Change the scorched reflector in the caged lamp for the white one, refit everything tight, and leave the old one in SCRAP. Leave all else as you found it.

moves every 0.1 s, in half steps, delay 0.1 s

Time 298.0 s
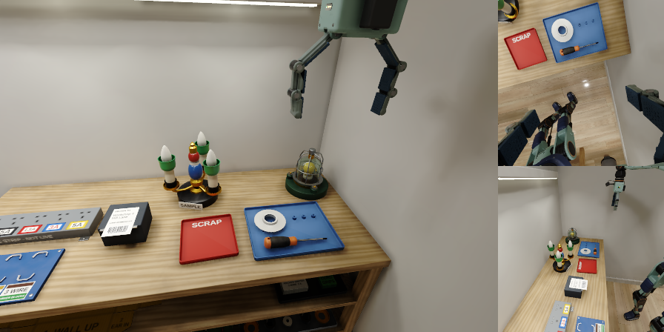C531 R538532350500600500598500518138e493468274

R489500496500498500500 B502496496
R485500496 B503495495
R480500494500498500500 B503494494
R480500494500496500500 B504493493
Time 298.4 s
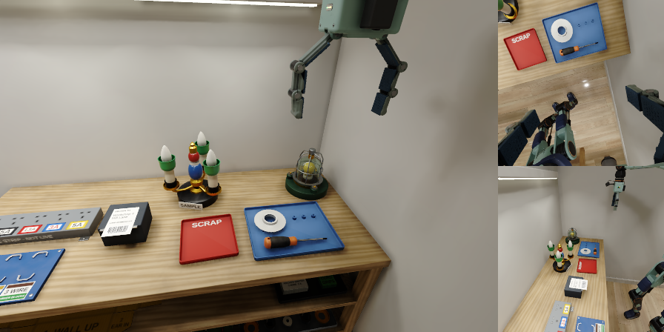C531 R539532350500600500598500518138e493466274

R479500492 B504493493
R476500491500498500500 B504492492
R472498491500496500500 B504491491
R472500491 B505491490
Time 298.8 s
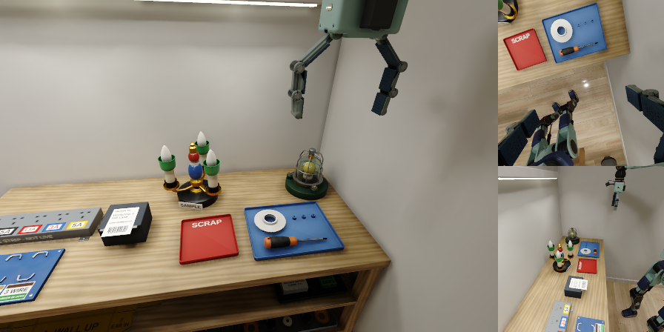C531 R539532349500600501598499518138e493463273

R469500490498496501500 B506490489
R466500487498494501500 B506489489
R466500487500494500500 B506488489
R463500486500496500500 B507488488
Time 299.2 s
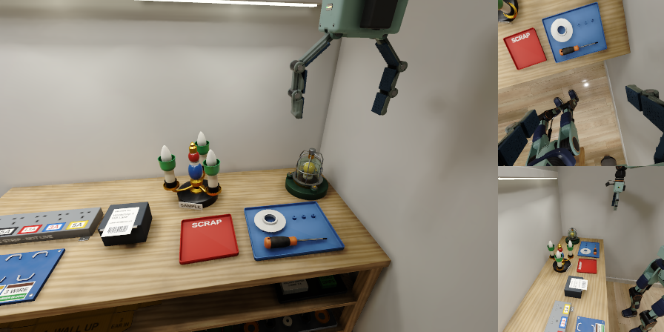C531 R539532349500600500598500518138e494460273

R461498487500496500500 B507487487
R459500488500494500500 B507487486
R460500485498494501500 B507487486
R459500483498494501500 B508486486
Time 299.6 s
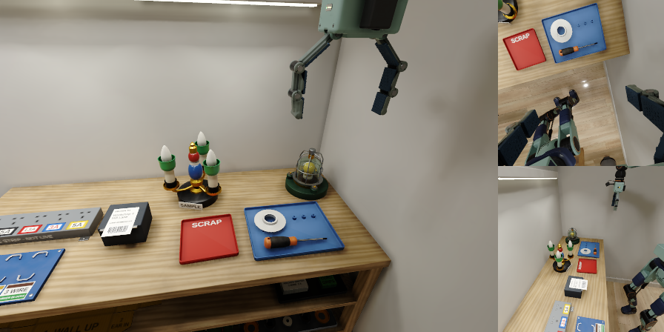C531 R539532349501600500598499518138e495456272

R456500485500494500500 B508486486
R457500487500494500500 B508485485
R456500485 B508485485
R455500483499496503500 B508485485
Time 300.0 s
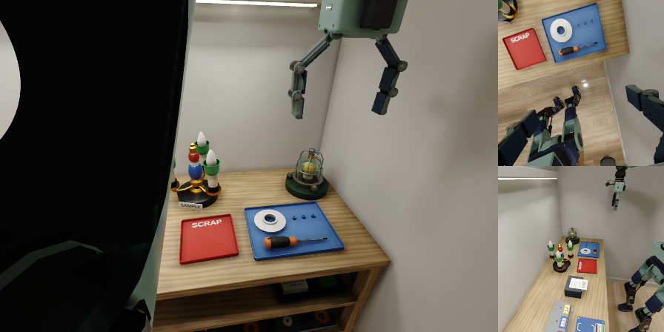C531 R539531349501600500598499518138e497453272

R455500483499494503500 B508485485
R455500483500492500500 B508485485
R456500485500494500500 B508485485
R454500486500494500500 B508485485
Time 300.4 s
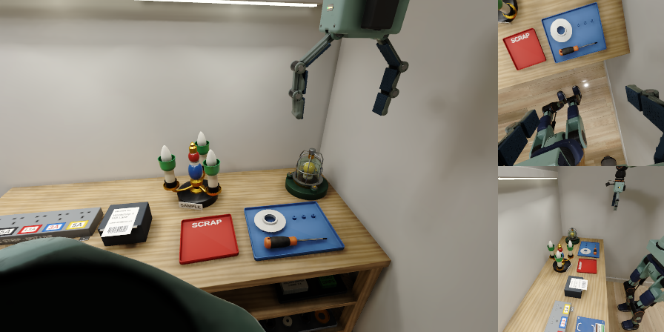C531 R539532349500600500598499518138e499451271

R456500485500494500500 B508486485
R458500484498494501500 B508486485
R456500485498494501500 B507485485
R456500485500494500500 B507485486
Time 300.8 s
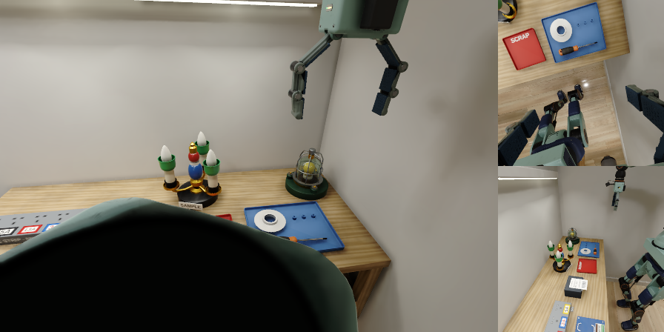C531 R539532349501600500598499518138e502449270

R458500486501494502500 B508486486
R458498484499494503500 B508487486
R461500487498496501500 B507488487
R463500486500496500500 B506488488
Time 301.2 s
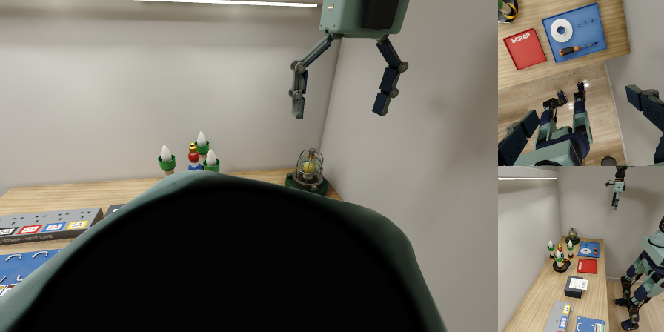C531 R539532349500600500598500518138e505448269

R463500486500496500500 B506488488
R466500487500494500500 B506488488
R469500490 B506489489
R469500490498496501500 B506490490
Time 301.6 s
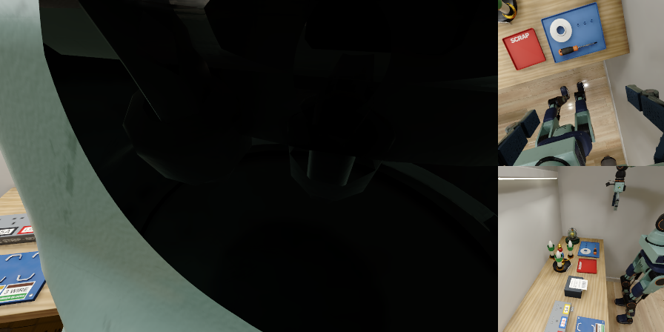C531 R539532349501600500598499517138e508447267

R471500489498496501500 B505490490
R474500492501496502500 B505491491
R476500491 B505492492
R477500493500498500500 B504493493
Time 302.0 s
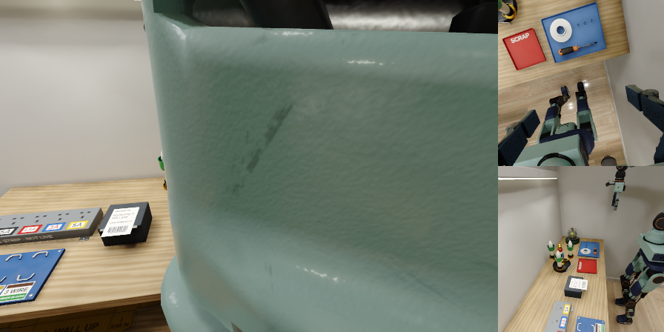C531 R539532349500600501599500517138e510447267

R480500496 B503494493
R484500494500496500500 B503494494
R486500493 B503495495
R489500496 B502496496
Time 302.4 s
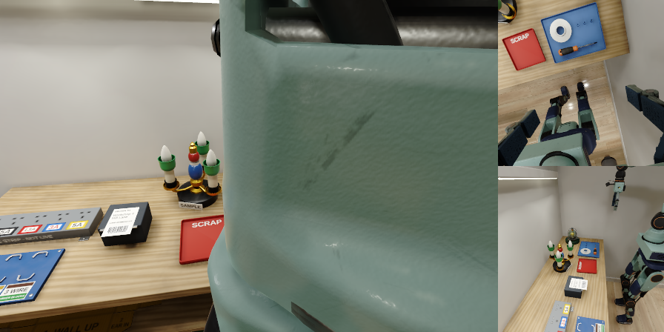C531 R539532349501600500598499518138e511447267

R490500498 B501497497
B501498498
R497500499
hold
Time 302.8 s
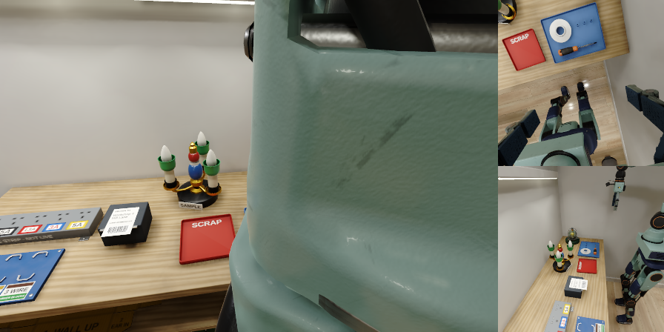C531 R540532349500600500599500517138e512447266

hold
hold
R500500500
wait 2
B500499500
B502495500
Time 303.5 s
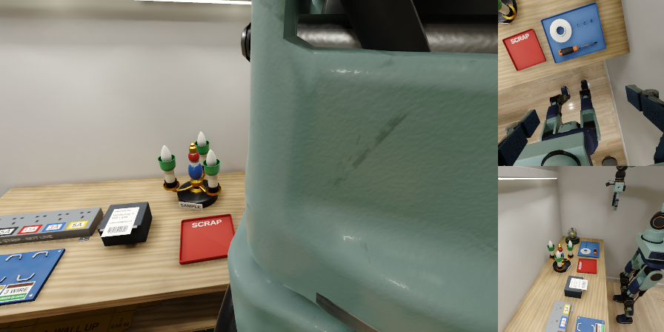C531 R539532349500600500599500517138e512447266

B505488500
B509481500
B511475500
B513471500
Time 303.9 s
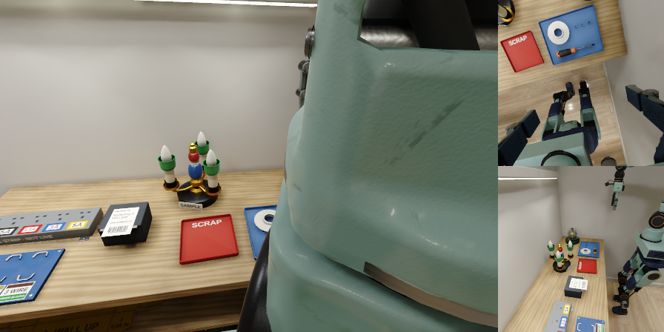C531 R545532353500600501599499517138e519447271

B514468500
B514467500
B514467500
B513469500
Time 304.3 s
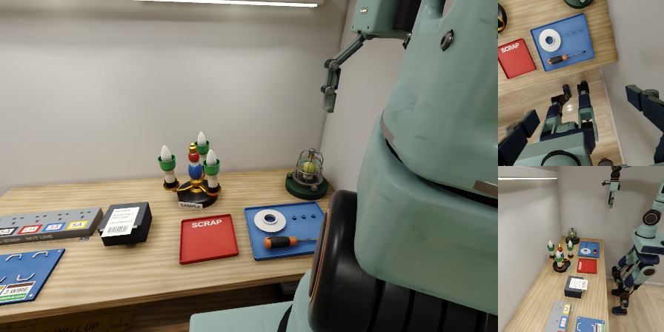C531 R556532360500600500599500517138e528447277

B512473500
B510479501
B507484501
B504491500
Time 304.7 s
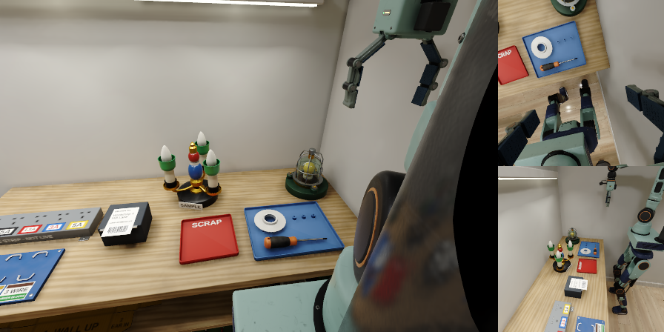C531 R568532368500600500599500517138e541447285

hold
hold
R498506510500500500460 B500500500
R497516523500500500460
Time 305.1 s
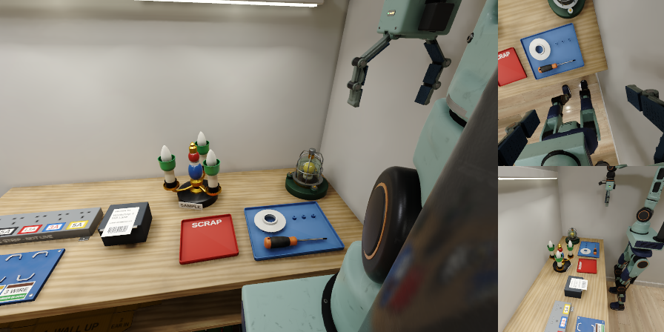C531 R569532368500600500599500517138e542447286

R497530547500500500460
R495542566500500500460
R493552580500500500460
R492558589500500500460
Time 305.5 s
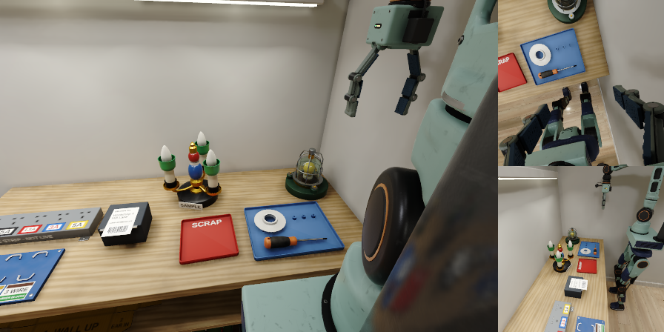C531 R568539380500600500599500517093e546448300

R490558590502498499461
R492558589
R492558589
R491558592
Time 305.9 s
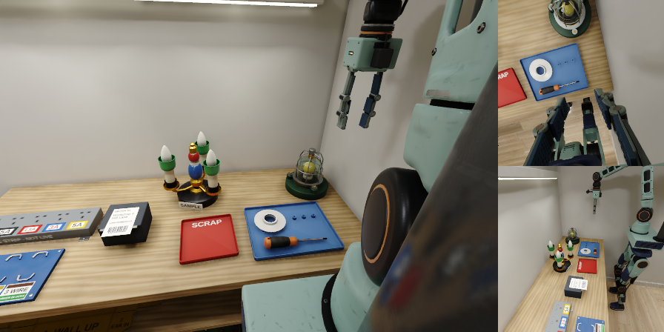C531 R567550397500600499598500518047e550452316

R492558594
R491558592
R493558591
R493558591
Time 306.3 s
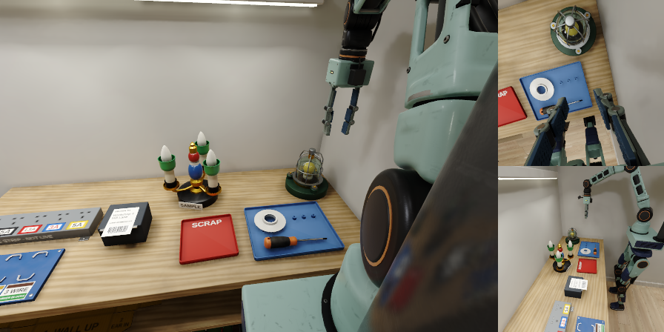C531 R565563417500600499598500518047e553462336

R493560591
R491558592
R491558592
R494558588
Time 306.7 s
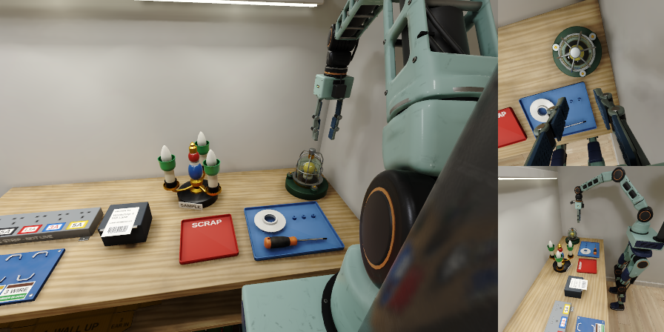C531 R562578439500600499598500518047e554483359

R495554575
R496546554
R498534529
R500526513
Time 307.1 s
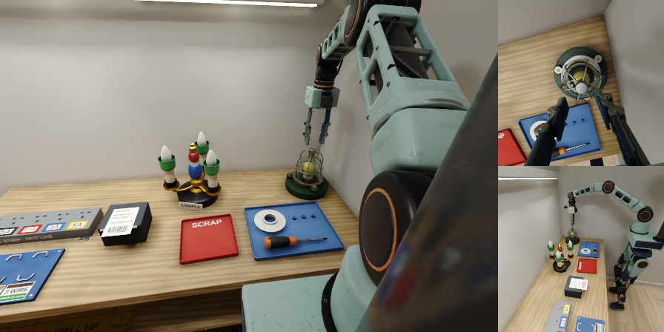C531 R561588453500600499598500518047e554497368

R500514504
R501506502500498500500
hold
hold
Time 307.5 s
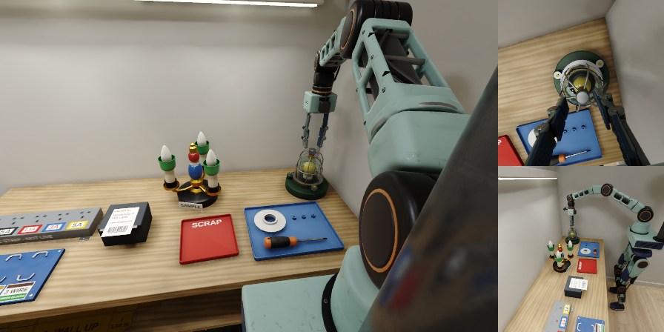C531 R561592454500600500598500518047e553500369

hold
R501510497
R503522497501502502500
R503526497
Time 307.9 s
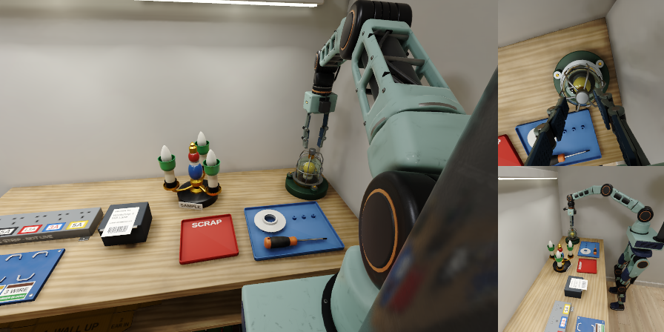C531 R561593454500600500598500519047e554501369

R502524499
R500514500
hold
R502500499
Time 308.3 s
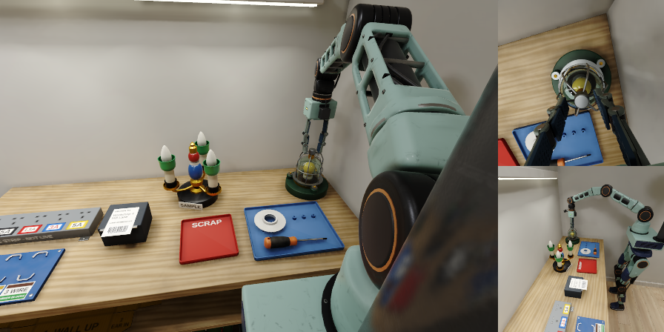C531 R561598454500600500598500518047e554502370

R500500500500500500460
R500500500500500500460
R500500500500500500460
R500500500500500500460
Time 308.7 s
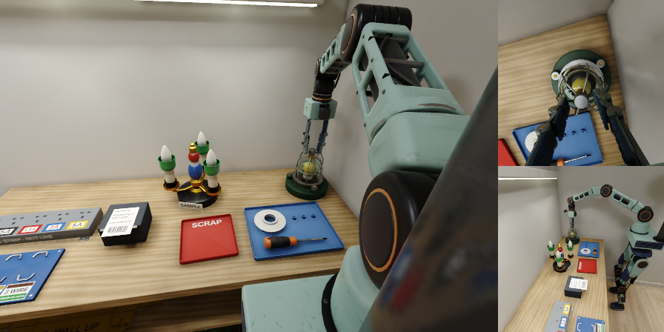C531 R561598454500600500598500518039e554502370

hold
hold
hold
hold
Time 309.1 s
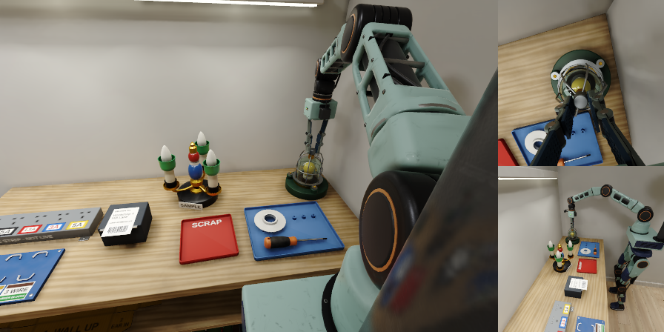C531 R562598454500600500598500518025e554502370

R498498501
R498494501
R498492501
R498488501
R498486501
R498484501
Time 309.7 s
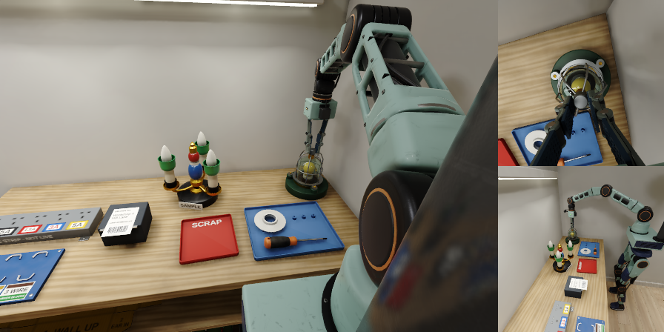C531 R562598454500600500598500518025e554502370

R498482501
R498480501
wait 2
R498478501
R497474499
R497472499
R496470500
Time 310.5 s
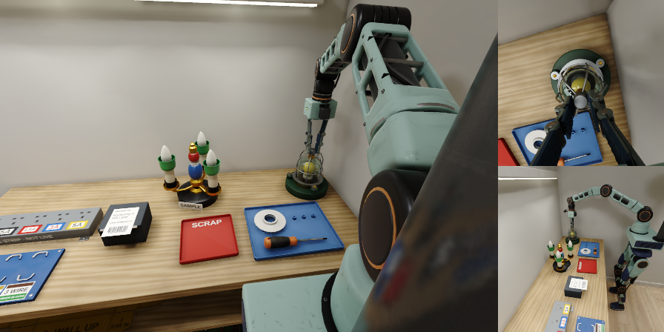C531 R562598454500600499598500518025e554501370

R493472499
R491472500
R490474498
R488474499503498501500
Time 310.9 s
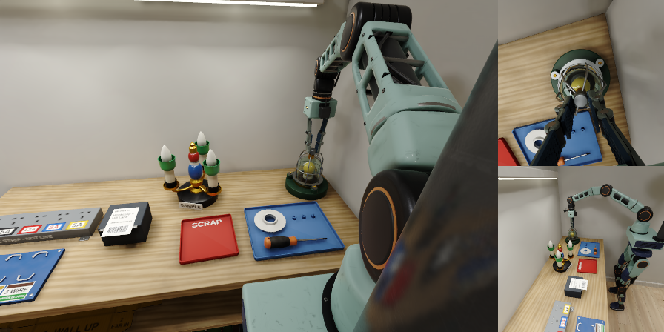C531 R562597454500600499598500517025e554501370

R488476499
hold
hold
R493488499
R498496501501500502540
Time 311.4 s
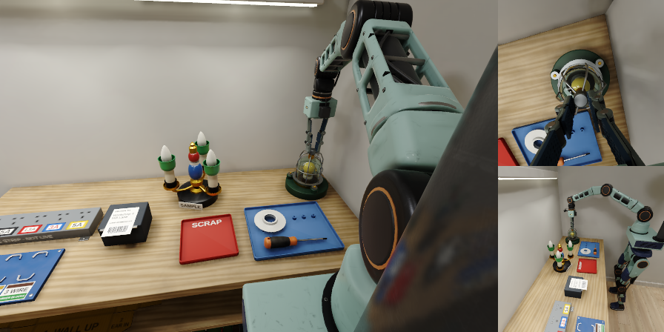C531 R562597454501600500598499518024e554500369

R500498500501500502540
R502502499501500502540
R502504499500500500540
R502500499500500500540
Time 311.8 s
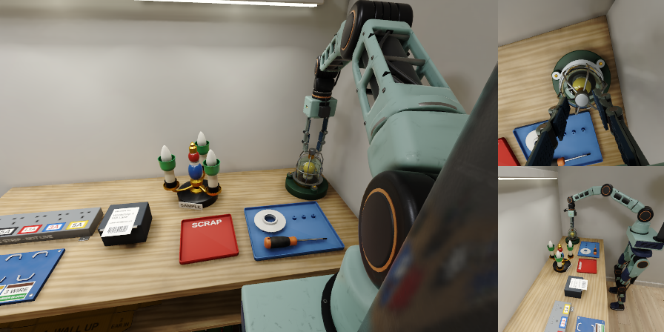C531 R561596454500600501598500518050e554501369

R500500500500500500540
R500500500500500500540
R500500500500500500540
R500500500500500500528
